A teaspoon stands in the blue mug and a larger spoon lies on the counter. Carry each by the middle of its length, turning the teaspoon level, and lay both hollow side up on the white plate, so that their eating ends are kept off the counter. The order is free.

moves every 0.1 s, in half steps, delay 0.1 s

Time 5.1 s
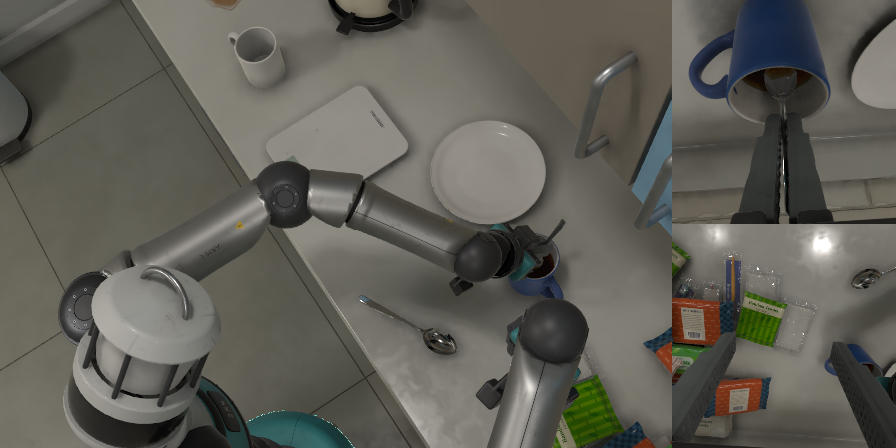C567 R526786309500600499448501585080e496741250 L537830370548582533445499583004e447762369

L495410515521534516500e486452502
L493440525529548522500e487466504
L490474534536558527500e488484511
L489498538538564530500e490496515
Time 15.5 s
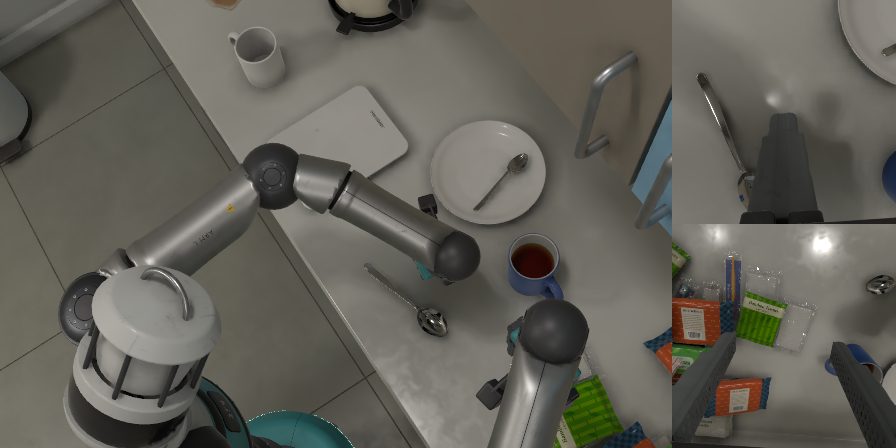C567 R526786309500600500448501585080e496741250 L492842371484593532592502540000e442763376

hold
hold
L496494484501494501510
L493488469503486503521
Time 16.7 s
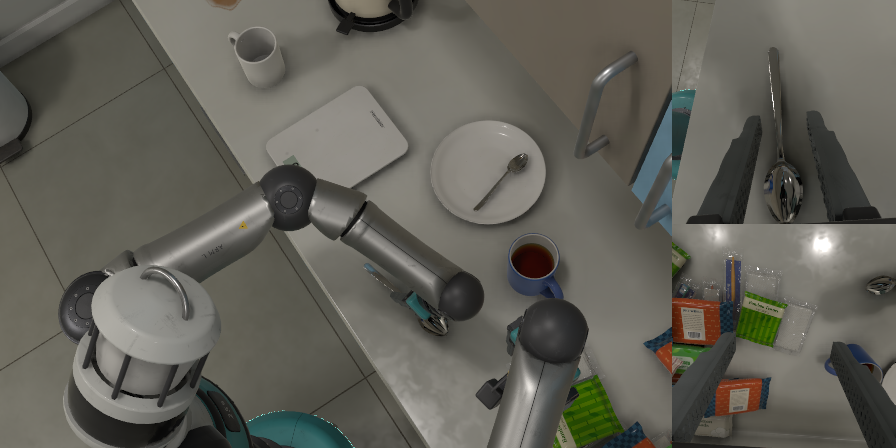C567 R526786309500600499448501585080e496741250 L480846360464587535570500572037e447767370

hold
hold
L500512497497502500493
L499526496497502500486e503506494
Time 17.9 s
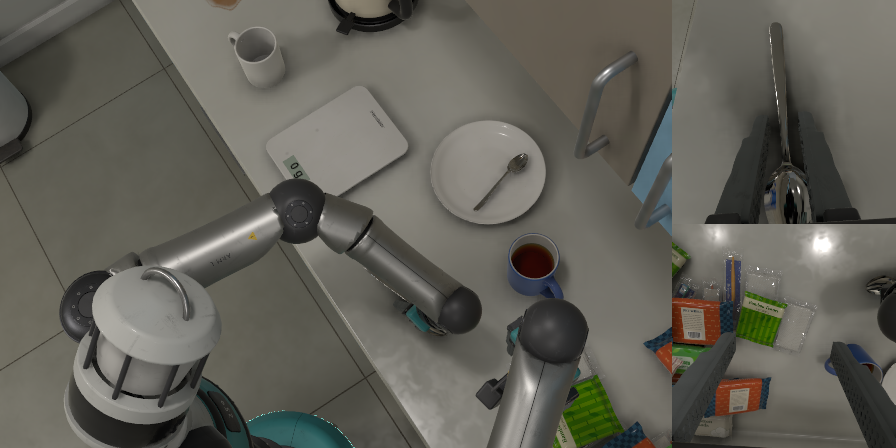C567 R526786309500600500448501585080e496741250 L480856359464587535571501571023e449773367

L500500500500500500476
hold
hold
hold
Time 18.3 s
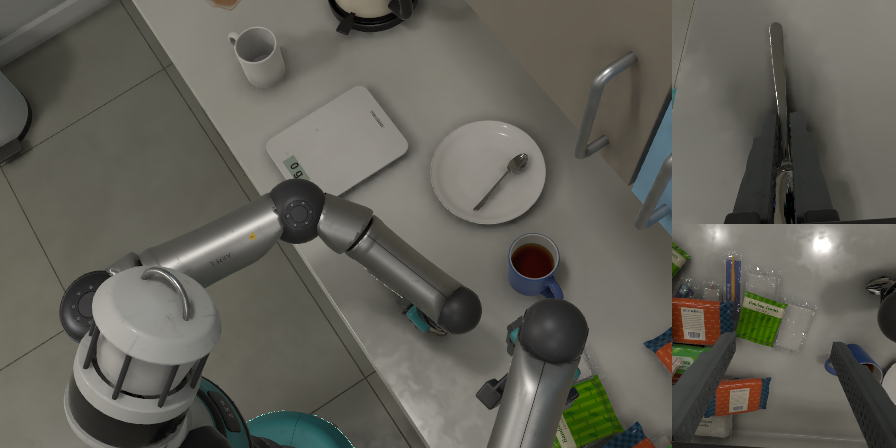C567 R526786309500600500448501585080e496741250 L480856359465587535571500571007e449773367

hold
hold
hold
hold
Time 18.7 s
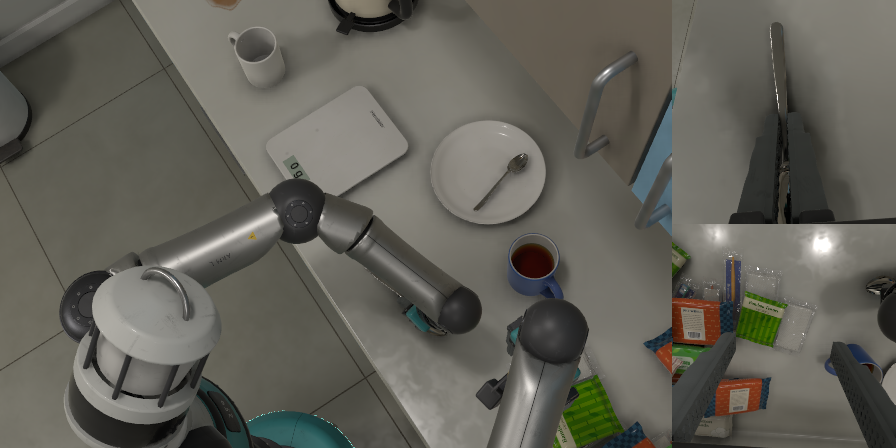C567 R526786309500600500448501585080e496741250 L480856359465587535571500571006e449773367

L500482503500502500500
L503462506499504499500
L511438517496510498500
L519428532494520497500
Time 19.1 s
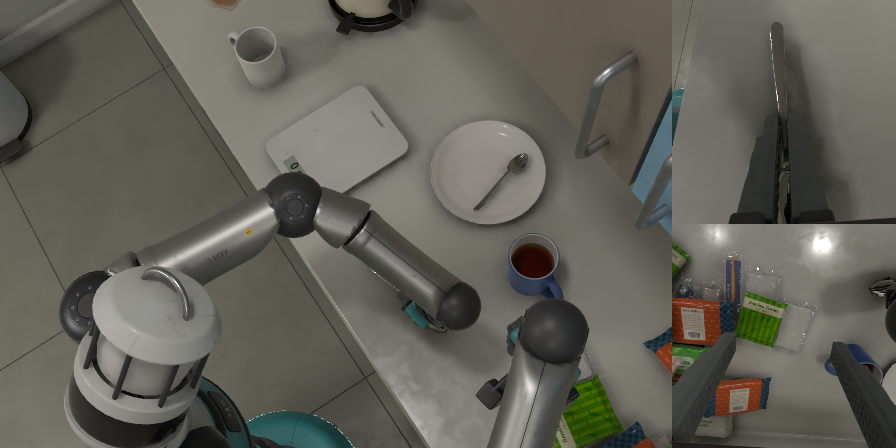C567 R526786309500600500448501585080e496741250 L480851360466587535572501569006e448771369

L531446554490538495500e476456530
L541472571489554494500e473472536
L548490581489564494500e470484538
L549498583493566493500
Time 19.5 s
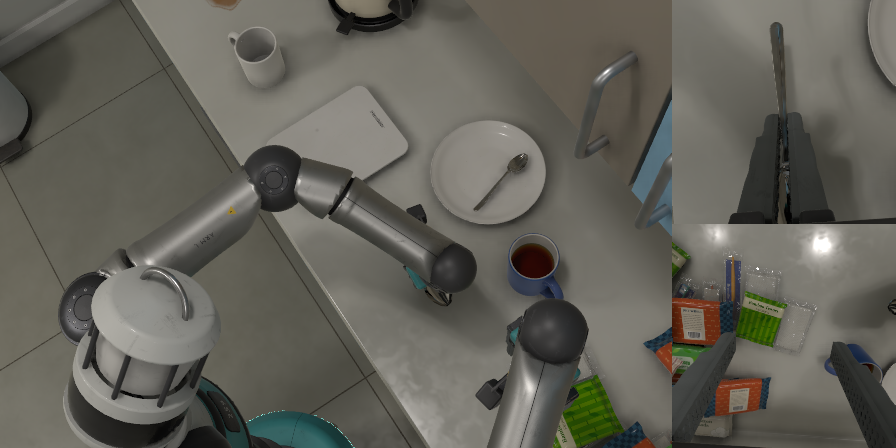C567 R526786309500600500448501585080e496741250 L488841372480591537590502543006e443762375

L549500585496566493500
L549500583499566493500
L549500583505566493500
L549500583510566493500
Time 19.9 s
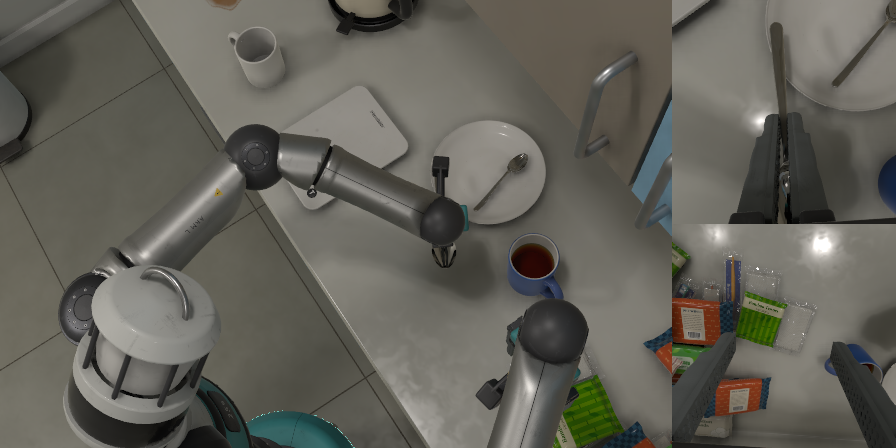C567 R526786309500600500448501585080e496741250 L499841390504592538600498496006e436762383

L549504585512566495500
L550508587514564495500e481518521
L549514585517560495500e488522514
L545516578519552494500e493526510
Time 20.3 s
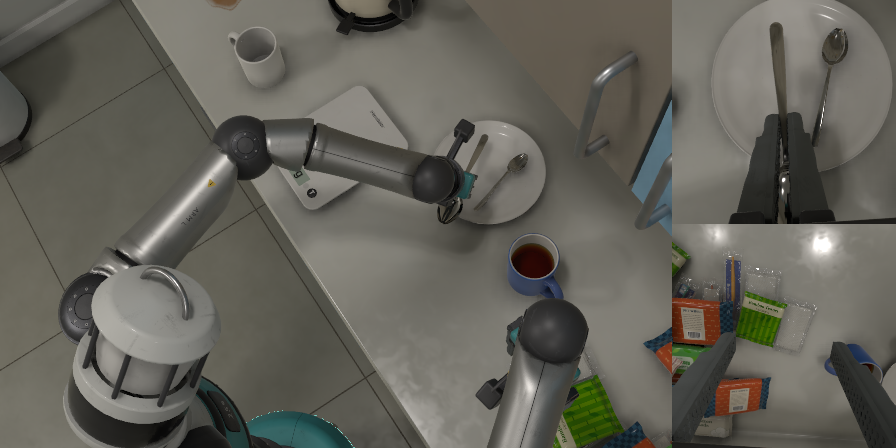C567 R526786309500600500448501585080e496741250 L510843408526588539587497450006e431765389

L534516561516538496500
L524512541511524498500
L513506517506512497500
hold
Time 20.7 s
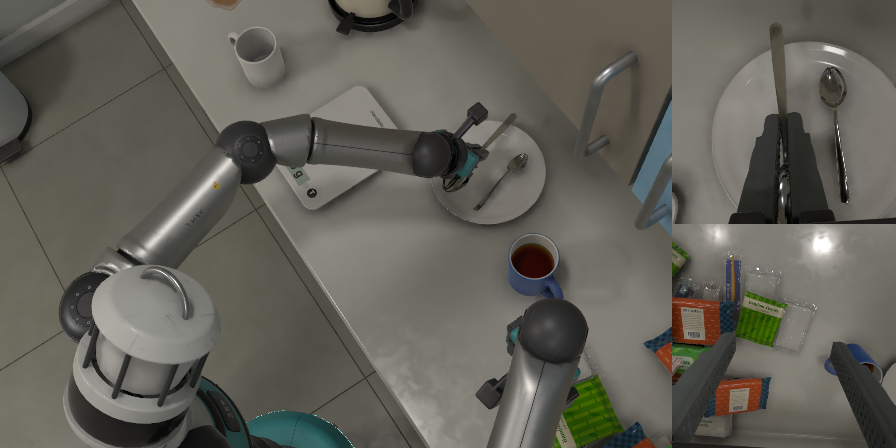C567 R526786309500600500448501585080e496741250 L517846419538584539572500430006e431771390

hold
hold
L501514499
L503528497
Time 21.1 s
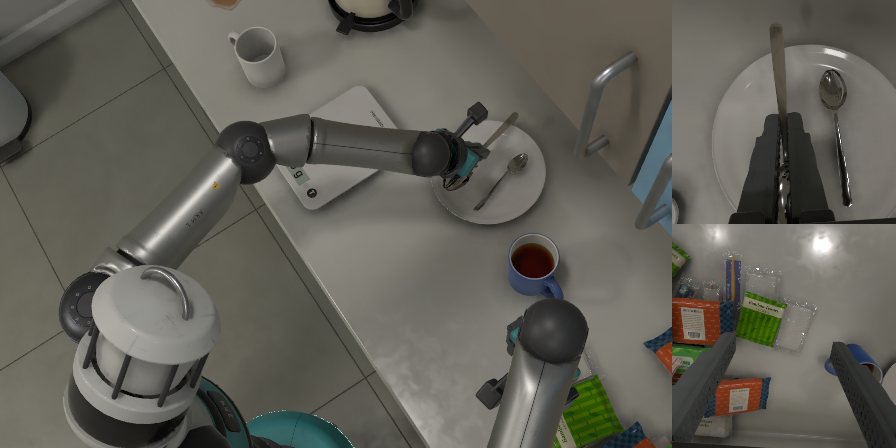C567 R526786309500600500448501585080e496741250 L517846420539583539571500430006e430771390

L503536497499500501500
L501530499
L500518497
hold
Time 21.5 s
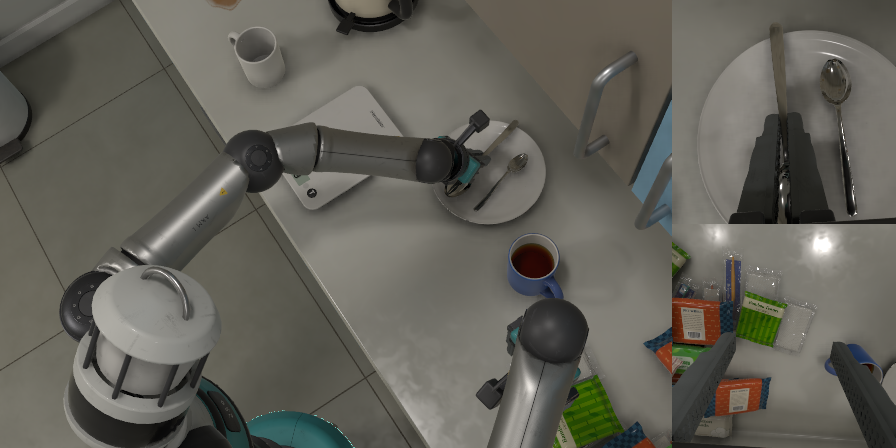C567 R526786309500600499448501585080e496741250 L517853419538584539571500430006e432775388

hold
L500502500500500500516
hold
L500500500
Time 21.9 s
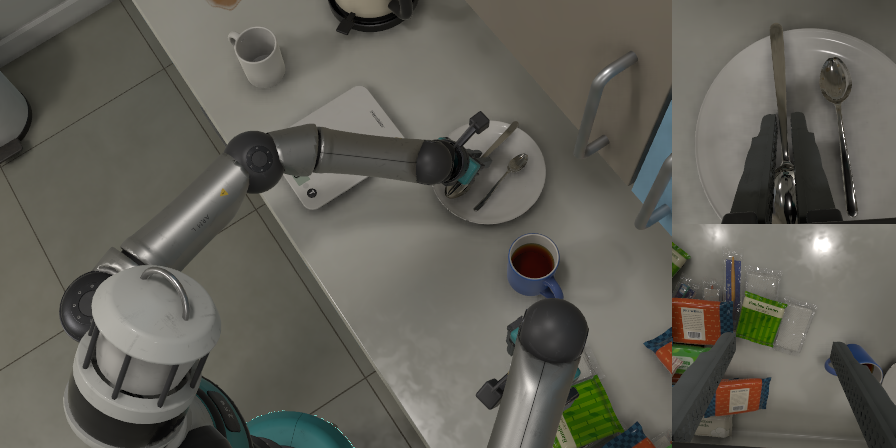C567 R526786309500600499448501585080e496741250 L517853419538584539571500430016e432776388

hold
L500496500
L497484497
L493466493500500500510
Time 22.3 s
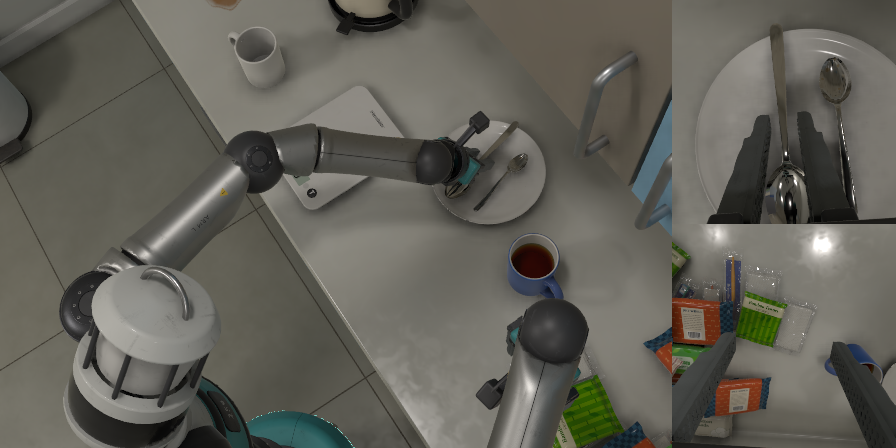C567 R526786309500600500448501585080e496741250 L517852419538584539571500430022e432776388

L486444488
L481432485500500500522
L477438484e470450517
L474450483500500500518e473456515
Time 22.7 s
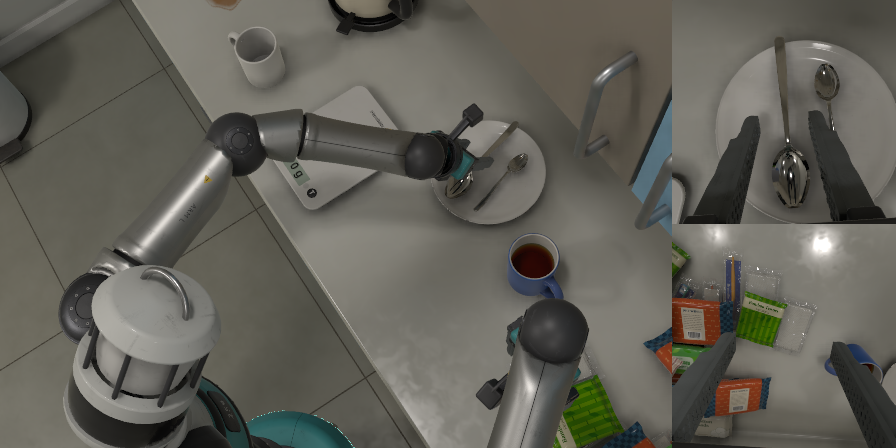C567 R526786309500600500448501585080e496741250 L514840416539583539571500430044e428768392

L472458485e471464513
L472460485499500501518e473470512
L474462483e471472510
L475462485499500499513e473470509
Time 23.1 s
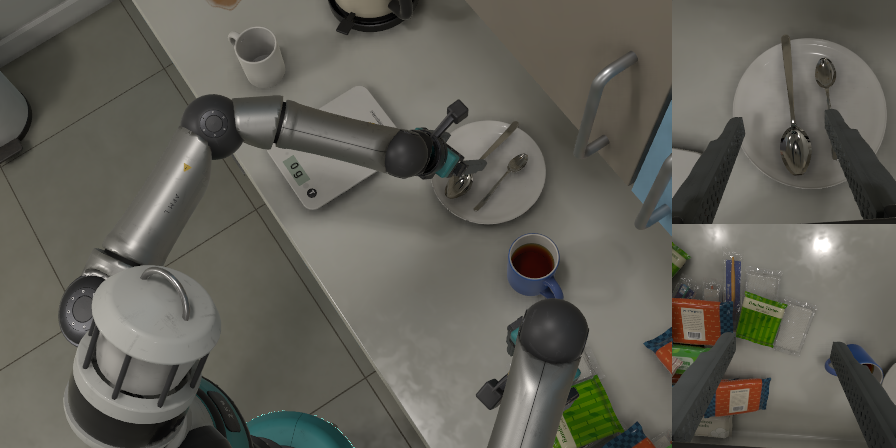C567 R526786309500600499448501585080e496741250 L508831413538584539571500430071e422760395

L478468488e477478508
L482474489
L489484494
L497494497
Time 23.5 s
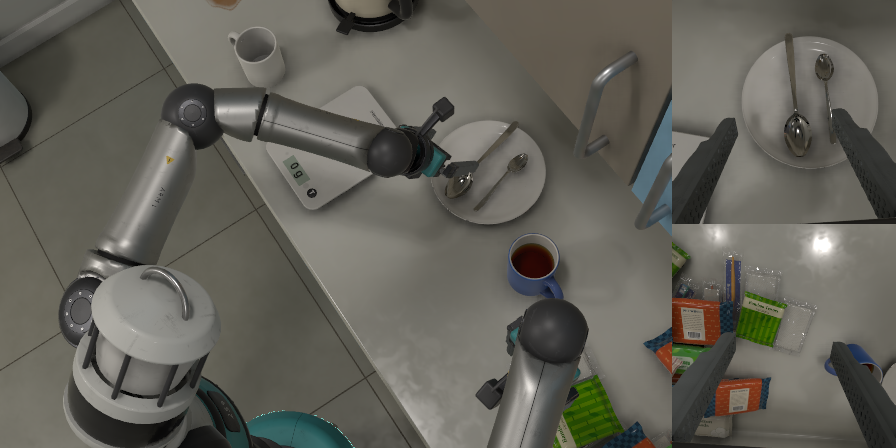C567 R526786309500600500448501585080e496741250 L504824410539583539571499430080e416755397

hold
hold
hold
hold
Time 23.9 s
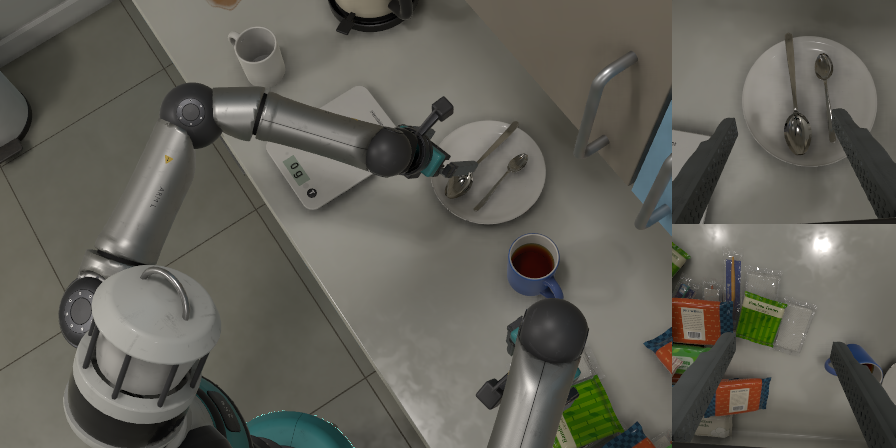C567 R526786309500600499448501585080e496741250 L503824410539584539571499430080e416754397

hold
hold
hold
hold
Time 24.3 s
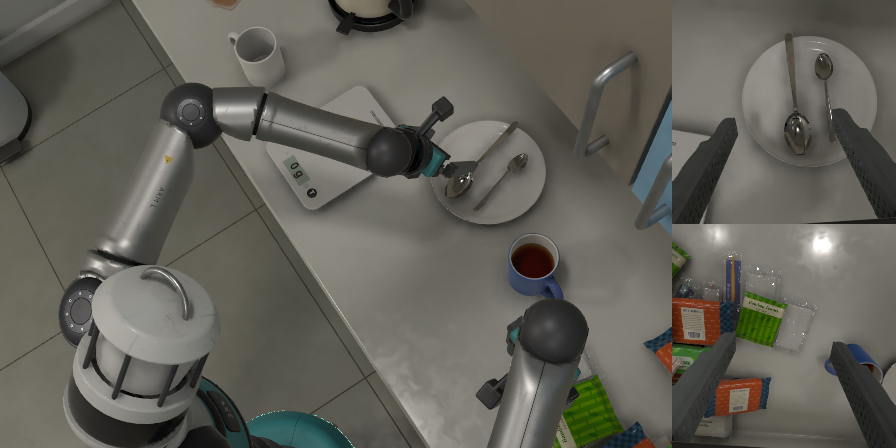C567 R526786309500600500448501585080e496741250 L503824410539584539571499430080e416754397

hold
hold
hold
hold
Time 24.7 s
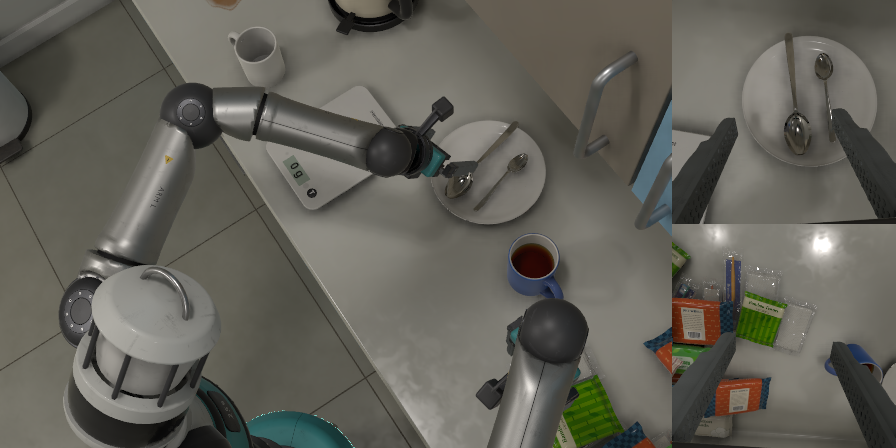C567 R526786309500600500448501585080e496741250 L503824410539584539571499430080e416754397

hold
hold
hold
hold
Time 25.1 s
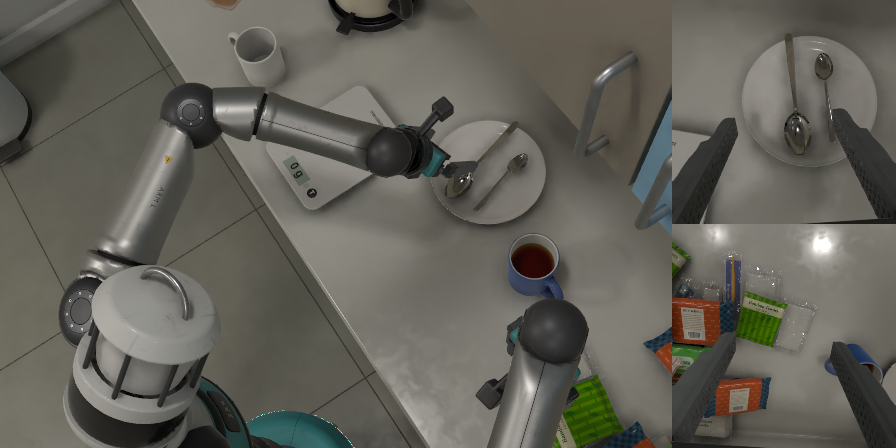C567 R526786309500600500448501585080e496741250 L503824410539584539571499430080e416754397

done
